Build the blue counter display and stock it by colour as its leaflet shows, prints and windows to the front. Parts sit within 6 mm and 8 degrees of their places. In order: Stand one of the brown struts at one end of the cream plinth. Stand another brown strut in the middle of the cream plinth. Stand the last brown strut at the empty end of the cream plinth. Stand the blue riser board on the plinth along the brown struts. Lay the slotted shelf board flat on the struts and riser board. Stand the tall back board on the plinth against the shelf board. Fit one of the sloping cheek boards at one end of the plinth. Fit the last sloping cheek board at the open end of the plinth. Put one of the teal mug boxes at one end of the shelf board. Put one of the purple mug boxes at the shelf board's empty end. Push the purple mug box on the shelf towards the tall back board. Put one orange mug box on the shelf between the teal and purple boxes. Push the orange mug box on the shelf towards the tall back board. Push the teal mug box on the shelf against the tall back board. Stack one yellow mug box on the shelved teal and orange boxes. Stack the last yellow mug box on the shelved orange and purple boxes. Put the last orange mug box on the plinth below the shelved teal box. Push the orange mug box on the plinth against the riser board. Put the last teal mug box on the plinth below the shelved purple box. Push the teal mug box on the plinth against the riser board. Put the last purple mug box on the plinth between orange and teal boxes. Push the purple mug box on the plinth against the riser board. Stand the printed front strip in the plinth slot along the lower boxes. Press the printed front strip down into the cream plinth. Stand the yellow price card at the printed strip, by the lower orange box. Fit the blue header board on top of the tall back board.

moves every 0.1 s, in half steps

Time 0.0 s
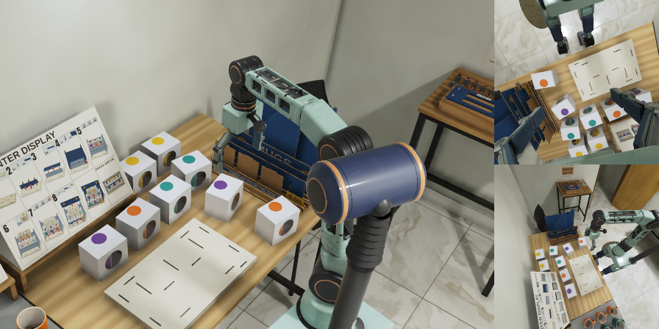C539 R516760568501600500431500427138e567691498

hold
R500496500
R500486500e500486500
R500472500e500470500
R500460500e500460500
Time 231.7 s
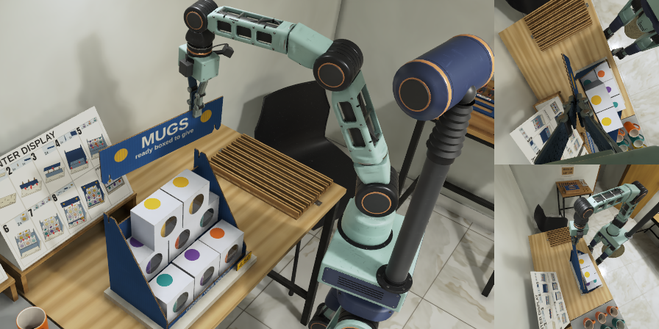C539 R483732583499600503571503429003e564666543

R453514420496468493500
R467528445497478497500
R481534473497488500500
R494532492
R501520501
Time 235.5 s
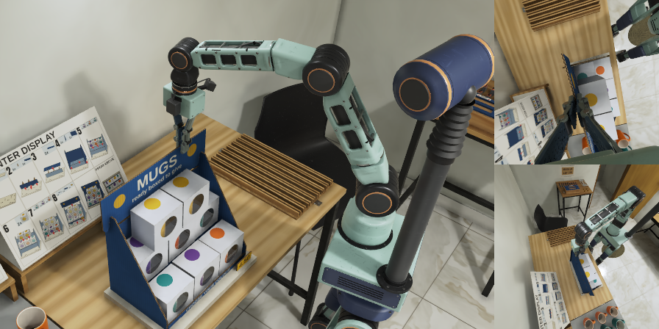C539 R478755574500600500580500440003e558669542

hold
hold
R500502500500500500510
R500502500500500500506
hold
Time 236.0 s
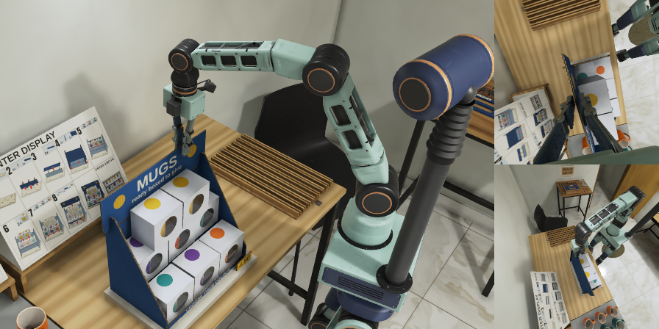C539 R478755574500600500580500440012e558669542

hold
R500498500
R500478500
R501450501
R510438504
R521442507500500500540
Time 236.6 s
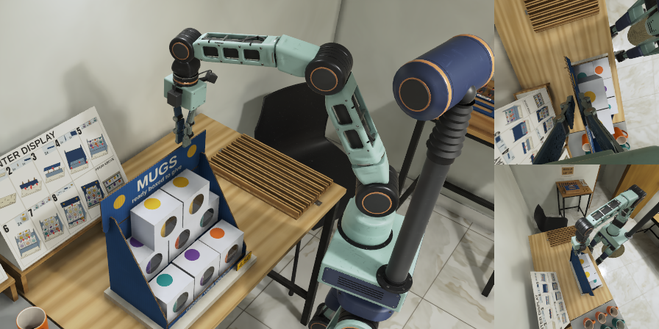C539 R479747574500600500580500440012e560668542

R545460514501500499540
R577476522501500499540
R599488527500500500536
R608490530
R602492530
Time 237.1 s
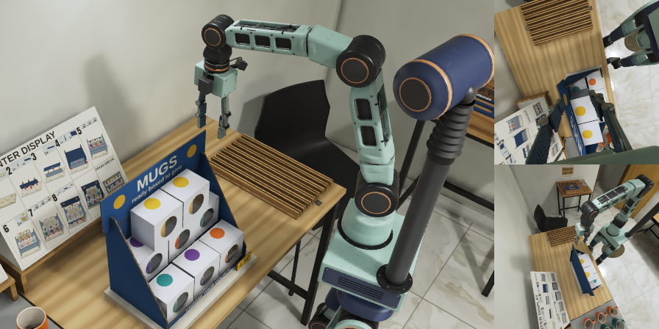C539 R500740580499600500580501440061e578660541

R594492528
R574494522
R550496515
R524500507
R507500501
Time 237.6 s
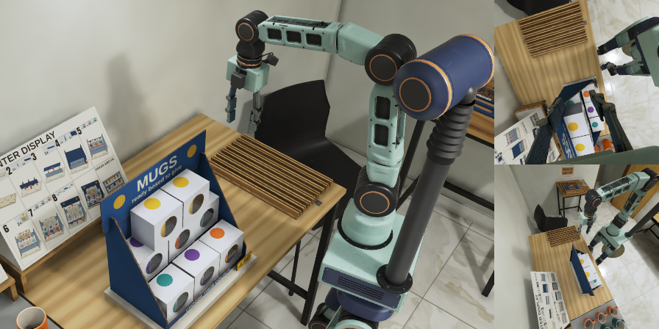C539 R517739585499600500580501440060e591657539

hold
hold
hold
hold
hold
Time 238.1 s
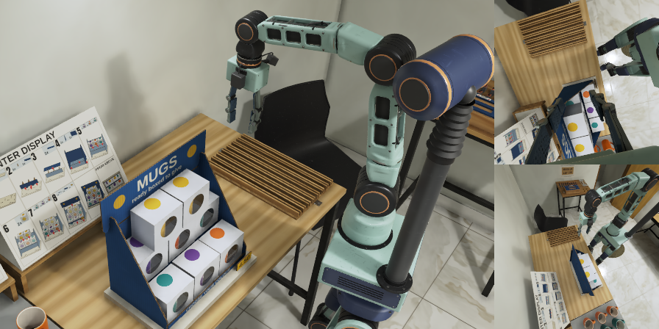C539 R517739585500600500580500440060e591657539

hold
hold
hold
hold
hold
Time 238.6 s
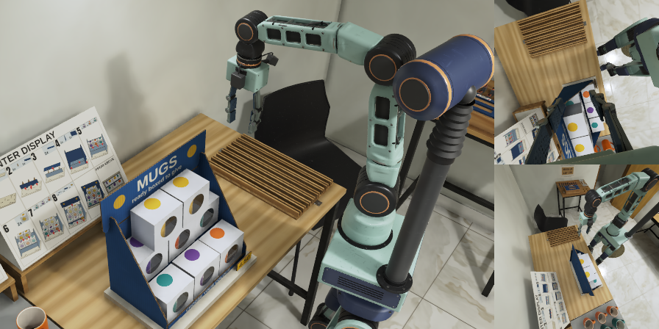C539 R517739585500600500580500440060e591657539

done
